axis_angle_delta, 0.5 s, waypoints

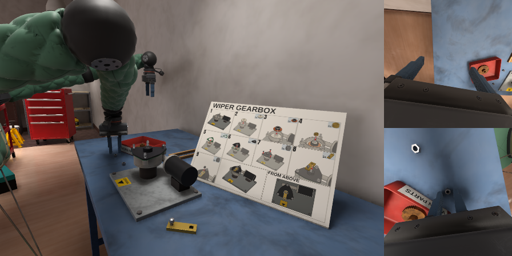R 570 -41 892, 0 -1 -100, -99 15 0, 25. L 808 277 1124, 0 0 -100, 0 -100 0, 110. Camera 518 -903 1183, 44 87 -22, 90 -44 3

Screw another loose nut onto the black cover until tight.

right position: 0.0 0.0 -1.7; rotation: 0.66 -0.74 -0.14 0.3
left position: 0.0 0.0 0.0; rotation: 0.88 -0.47 0.04 0.1
